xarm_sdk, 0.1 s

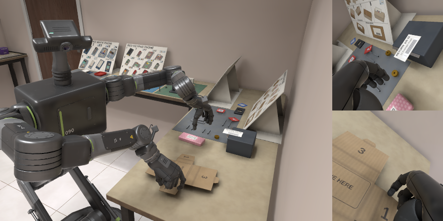R 474 93 34, -3 7 -100, 95 31 -1, 34, tips 15 15 122, 15 82 121, 7 45 63, -10 43 56, -22 41 51. L 411 418 121, 0 0 -100, -27 -96 0, 75, tips 15 -2 125, 21 -92 125, 4 -92 125, -12 -93 122, -28 -93 107. Base. Camera 859 -424 633, -56 71 -43, 79 62 0
right.set_servo_cartesian([473.9, 93.0, 34.2, -179.3, -4.3, 107.8])
right.set_gripper_position(297)
right.move_thumb(15.3, 14.5, 121.9)
right.move_index(15.4, 81.6, 120.8)
right.move_middle(6.7, 44.6, 62.9)
right.move_ring(-10.1, 43.3, 55.6)
right.move_little(-21.9, 41.4, 50.8)
left.set_servo_cartesian([411.2, 417.8, 121.1, 179.8, -0.3, -15.8])
left.set_gripper_position(667)
left.move_thumb(15.1, -1.7, 124.8)
left.move_index(21.0, -91.9, 125.4)
left.move_middle(4.1, -92.1, 125.3)
left.move_ring(-12.4, -92.8, 121.6)
left.move_little(-28.0, -93.4, 107.5)
base.move(0.0, 0.0, 0.0)

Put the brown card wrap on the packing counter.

right.set_servo_cartesian([474.1, 92.7, 18.0, -179.6, -0.8, 107.8])
right.set_gripper_position(169)
right.move_thumb(15.7, 22.6, 119.8)
right.move_index(16.9, 70.4, 118.8)
right.move_middle(6.7, 44.7, 62.9)
right.move_ring(-10.4, 42.8, 55.7)
right.move_little(-21.1, 40.6, 51.4)
left.set_servo_cartesian([381.5, 430.2, 102.7, 179.8, -0.2, -4.3])
left.set_gripper_position(669)
left.move_thumb(15.3, -1.3, 124.9)
left.move_index(21.0, -91.6, 125.6)
left.move_middle(4.1, -92.3, 125.3)
left.move_ring(-12.5, -92.6, 121.6)
base.move(-0.1, -0.2, 0.0)
